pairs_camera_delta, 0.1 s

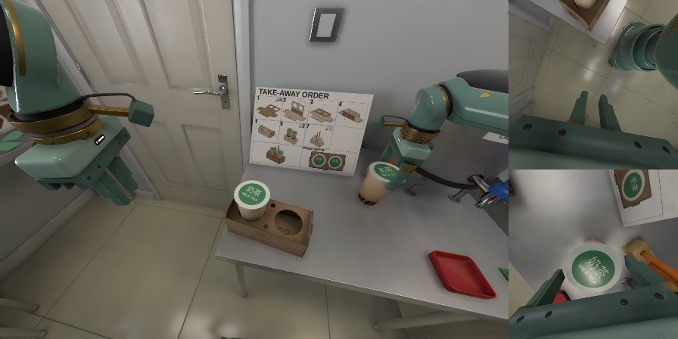R 394 7 502, 0 73 69, 35 -65 68, 110. L -224 38 294, 0 71 70, 5 70 -71, 22. Base. Camera 488, 0 -72 -69

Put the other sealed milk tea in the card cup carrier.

R: position x=+0 y=+8 z=+7 rotation rx=+0.1 ry=+0.0 rz=+0.0 | L: position x=+0 y=+0 z=+0 | base forward=+0 left=+0 turn_left=+0.0
